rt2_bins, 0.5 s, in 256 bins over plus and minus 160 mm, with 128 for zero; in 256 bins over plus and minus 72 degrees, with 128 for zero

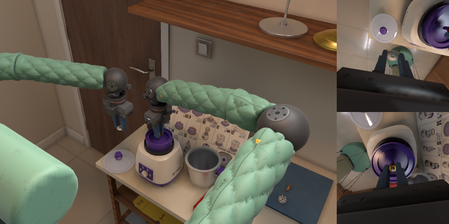R 694 202 217, 0 0 -100, 100 1 0, 16. L 606 323 247, 0 0 -100, 4 -100 0, 26. Base. Camera -12 -413 1039, 62 50 -61, 63 -78 0

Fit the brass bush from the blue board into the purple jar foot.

0 128 128 111 128 128 128 254 128 128 128 128 128 128 254 128 128 128
